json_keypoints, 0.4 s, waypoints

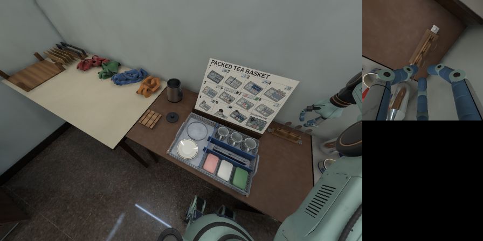R 633 -174 165, -1 -1 -100, 100 2 -1, 20, tips 0 -18 147, 15 9 147, -16 9 146. Base. Head 28 58. Camera 34 243 698, 47 25 -85, 48 -88 0
{"arm": {"points": [633.6, -172.0, 285.1, 612.7, -174.1, 165.3, 652.5, -173.2, 165.0], "thumb": [0.0, -17.8, 146.5], "index": [15.4, 9.3, 146.5], "middle": [-15.8, 8.5, 146.4]}, "base": [0.0, 0.0, 0.000], "head": [0.495, 1.007]}

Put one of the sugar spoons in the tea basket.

{"arm": {"points": [635.6, -172.6, 270.9, 614.3, -174.4, 151.1, 654.3, -173.8, 150.7], "index": [15.9, 9.0, 147.1], "middle": [-15.5, 8.5, 146.9]}, "base": [0.3, 0.0, 0.000]}
